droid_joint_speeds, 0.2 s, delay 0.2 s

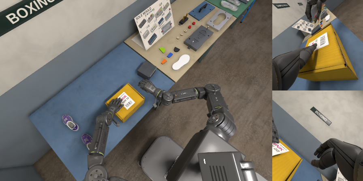R joints 21 55 -45 124 -28 -50 81, 547 -207 174, 74 5 -67, 67 4 74, 14, tips 13 26 105, 17 53 106, 3 52 105, -11 53 102, -24 55 92. L joints 86 26 -109 78 112 -30 -31, 576 16 90, 4 -7 -100, -36 93 -8, 26, tips 47 -87 63, 22 -122 80, 4 -129 86, -15 -121 83, -34 -103 72. Torso joints 732. Base. Camera 303 137 1084, 25 -30 -92, -76 -64 1

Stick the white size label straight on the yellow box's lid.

[0.01, 0.09, 0.04, -0.03, 0.05, 0.11, 0.05, 0.75, 0.000, -0.023, 0.000, 0.000, 0.025, 0.000, 0.000, 0.023, 0.001, 0.000, 0.027, -0.001, 0.005, 0.025, 0.000, 0.06, 0.02, -0.01, 0.06, -0.02, -0.02, 0.05, 0.87, 0.000, 0.000, 0.000, 0.000, 0.000, 0.000, 0.000, 0.000, 0.000, 0.000, 0.000, 0.000, 0.000, 0.000, 0.000, 0.000, 0.000, 0.000, 0.00]
